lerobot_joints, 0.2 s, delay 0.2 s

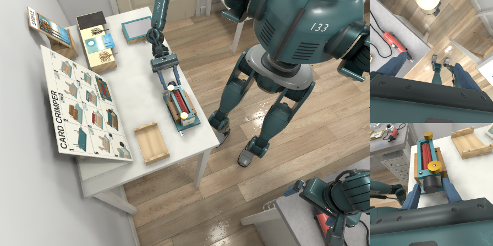R joints 83 99 -125 115 -16 32 -115, 329 -311 55, 44 75 -50, 87 -50 1, 52. L joints 97 53 -90 91 -86 95 -142, 498 299 202, 0 0 -100, 0 -100 0, 110. Torso joints 430. Base. Camera 761 78 832, -37 -27 -89, -61 79 1
{"right_j1.pos": 82.5, "right_j2.pos": 99.0, "right_j3.pos": -124.6, "right_j4.pos": 114.9, "right_j5.pos": -16.0, "right_j6.pos": 32.0, "right_j7.pos": -115.4, "right_grip.pos": 47, "left_j1.pos": 97.0, "left_j2.pos": 53.4, "left_j3.pos": -90.0, "left_j4.pos": 90.9, "left_j5.pos": -85.8, "left_j6.pos": 95.4, "left_j7.pos": -142.3, "left_grip.pos": 100, "t1.pos": 430.2, "forward.pos": 0.0, "left.pos": 0.0, "turn_left.pos": 0.0}

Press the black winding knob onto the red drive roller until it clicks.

{"right_j1.pos": 79.9, "right_j2.pos": 108.4, "right_j3.pos": -116.5, "right_j4.pos": 114.5, "right_j5.pos": -22.2, "right_j6.pos": 42.6, "right_j7.pos": -109.6, "right_grip.pos": 47, "left_j1.pos": 97.0, "left_j2.pos": 53.4, "left_j3.pos": -90.0, "left_j4.pos": 90.9, "left_j5.pos": -85.8, "left_j6.pos": 95.4, "left_j7.pos": -142.3, "left_grip.pos": 100, "t1.pos": 430.3, "forward.pos": 0.0, "left.pos": 0.0, "turn_left.pos": 0.0}
